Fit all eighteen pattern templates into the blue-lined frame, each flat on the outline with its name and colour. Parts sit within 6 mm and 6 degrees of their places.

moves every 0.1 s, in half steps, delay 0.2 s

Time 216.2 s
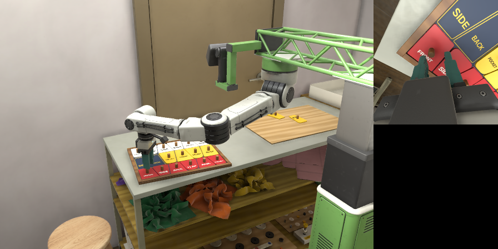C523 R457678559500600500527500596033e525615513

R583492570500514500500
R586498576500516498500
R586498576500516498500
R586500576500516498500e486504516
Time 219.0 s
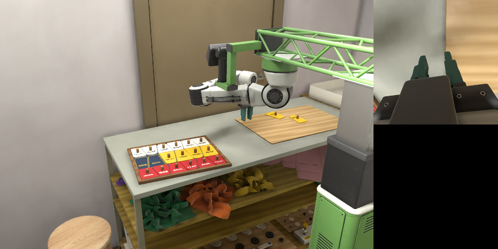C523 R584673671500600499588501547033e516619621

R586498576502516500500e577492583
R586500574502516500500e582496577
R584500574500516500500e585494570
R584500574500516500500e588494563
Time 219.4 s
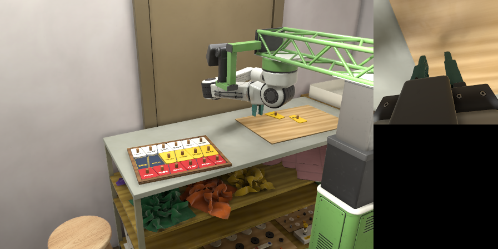C523 R603673687500600500593501536033e532617641

R584502576502516498500e592494557
R584508574502516498500e595494550
R580512573502514500500
R570516562502512500500
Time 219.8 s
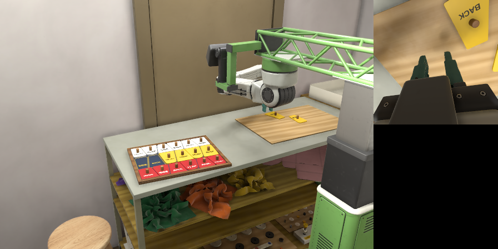C523 R621674703500600499597500525033e551616655

R554518550502510500500
R533516533502506500500
R517510518502504500500
R505504505
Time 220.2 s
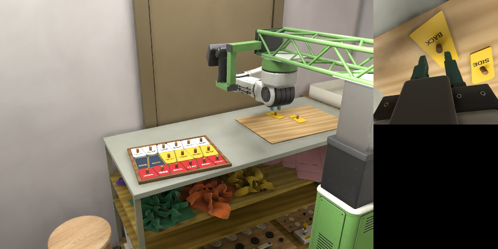C523 R635677715500600499599500517033e571617662

hold
hold
R498510500
R498520500
R498528500
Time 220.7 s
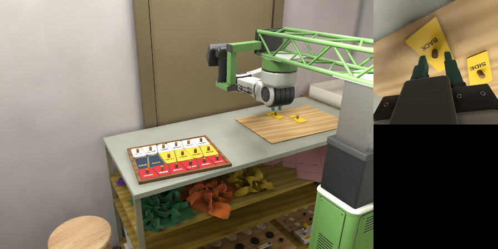C523 R637678717500600500599500516033e574617663

R500530500
R500524500
R500514500
R500506500
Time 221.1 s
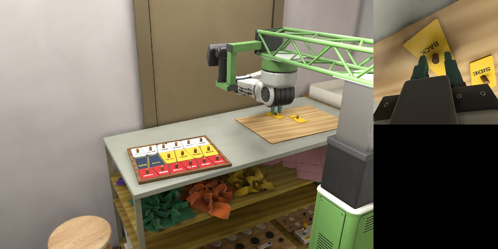C523 R636684717500600500599500516033e574620663

hold
hold
hold
R500498500500500500467
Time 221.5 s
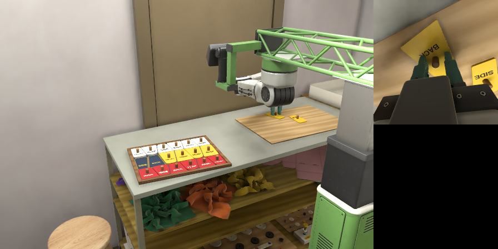C523 R636686717500600500599500516033e574622662

hold
hold
hold
hold
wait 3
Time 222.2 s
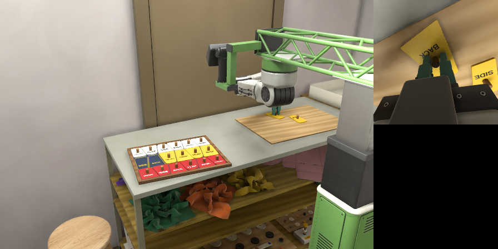C523 R636686717500600500599500516014e574621662

hold
hold
R500488500e498486502
R500476498
R493462495500496500500
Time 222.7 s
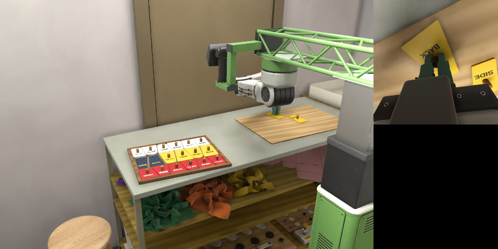C523 R636686717500600500599500516012e574621662

R484454486500492500500
R461452471500482500500
R443462456498472500500
R427478446498466500500e414496468
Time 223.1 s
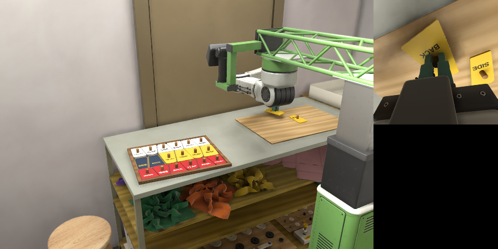C523 R634677715500600501598500520012e571617662

R420490439500462500500e407500459
R416498438500462500500e406504452
R416500438498462500500
R418500438498460500500
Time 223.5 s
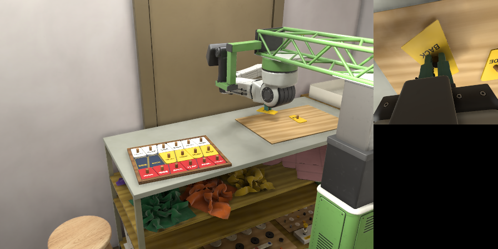C523 R618673703500600501590500544012e553616656

R418500438498460500500
R418500438498460500500e423508433
R418500438500462500500e426502428
R418500438500462500500
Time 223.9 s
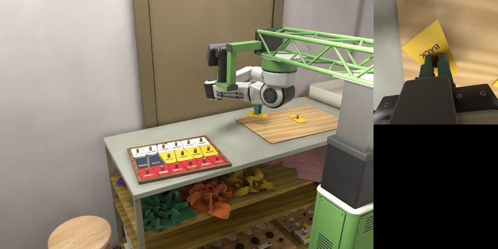C523 R600673690500600500573500568012e535619644

R418500438498462500500
R418498438498460500500
R418498438500460500500e446504409
R418500440500462500500e449500405
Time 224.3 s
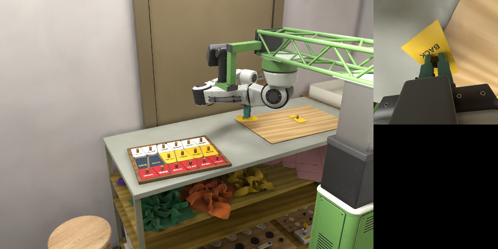C523 R582673677500600500551500586012e520621627

R418500440498462500500e457502403
R418500440498462500500e462504398
R418498438500462500500e470504395
R418498438500462500500e478504396
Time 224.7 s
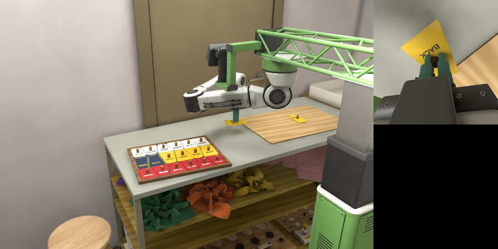C523 R565673664500600500524500597012e509622606

R418498438498462500500e484502397
R418500438498460500500e490500396
R420500437500460500500e496500395
R420500439500462500500e503502400
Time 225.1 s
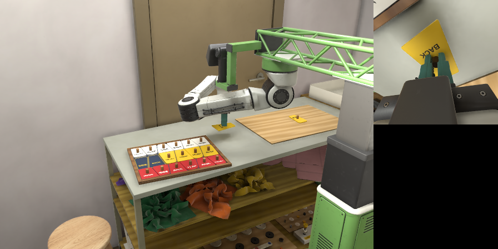C523 R547673650500600500495500600012e504623583

R418500440500462502500e508498404
R418500440500462502500e513496409
R418498438498462500500e515496415
R418498438498462500500e520500418
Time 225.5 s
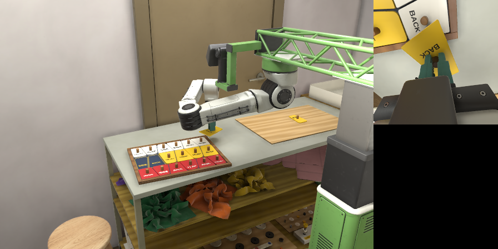C523 R529673637500600501466499594012e504623561

R418498438500462500500e523498426
R418500440500460500500e522496434
R418500440500460500500e522496444
R418498440500462502500e522496448
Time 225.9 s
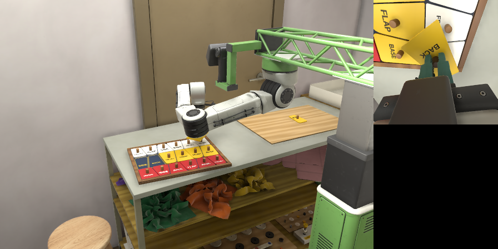C523 R511673624500600500441500581012e508623543

R418498438500462502500e521496454
R418500438500462500500e519496463
R418500440500462500500e516496469
R418500440498462502500e513494476
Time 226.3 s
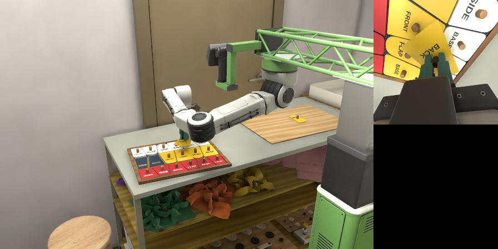C523 R494673611500600500420500560012e513622532

R418502440498462502500e511498480
R418508440500462500500e508500487
R422518441500462500500e507504491
R433522447500468502500e503504495
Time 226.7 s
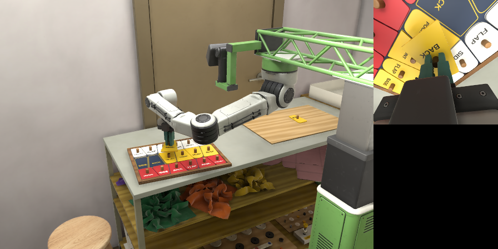C523 R476674598500600500407500536012e516621526

R447522459500474502500e502508500
R466518475500484500500e500506502
R482514489498492500500
hold
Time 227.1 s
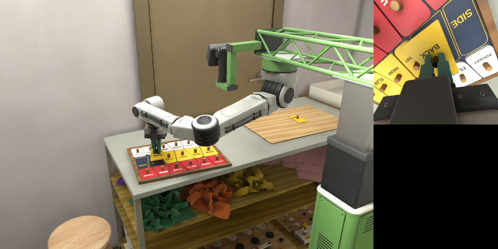C523 R463678587500600500401500514012e517622525

R500502500
hold
hold
R500510498
R498522498
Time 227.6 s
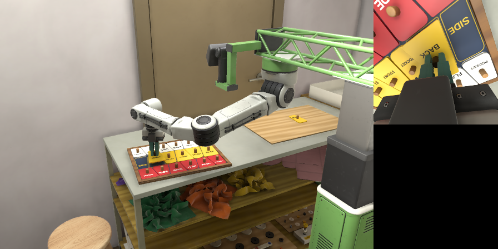C523 R461680587500600499401500512012e517623526

R498524498
R500518500
R500512500
R500508500
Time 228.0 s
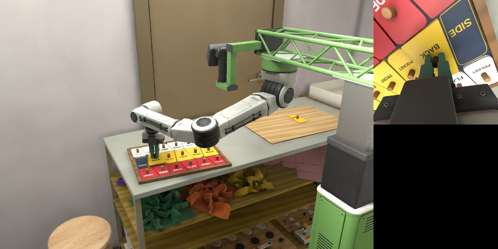C523 R461683586500600500401500512012e517625526

hold
hold
R500502500500500500521
hold
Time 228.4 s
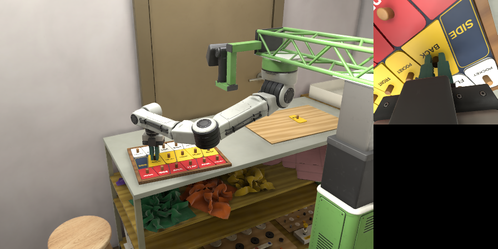C523 R461685586500600500401500512012e517626526

hold
hold
hold
hold
hold
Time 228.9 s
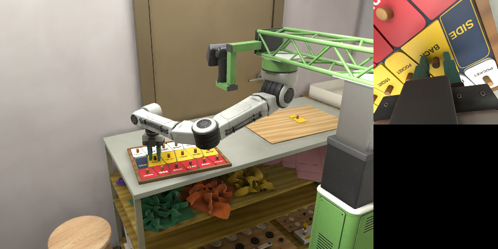C523 R461686586500600500401500512033e517626526

hold
R500488500
R502476502
R509462505500502500500
R520454509500506500500e499476492
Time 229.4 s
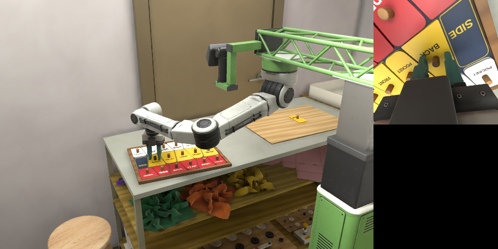C523 R461684586500600500401500512033e517626526

R544454524500518500500e500476490
R568462538500528500500e502484490
R586478548500534500500e503496493
R593490553500536500500e502502498
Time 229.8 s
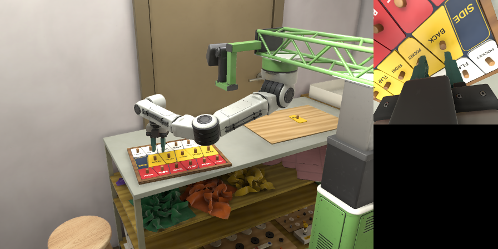C523 R468675590500600500402500521033e517622524

R595498554500536498500e497506507
R597500554500538498500e494506511
R597500554500538498500e489508520
R597500556500538500500e484508531
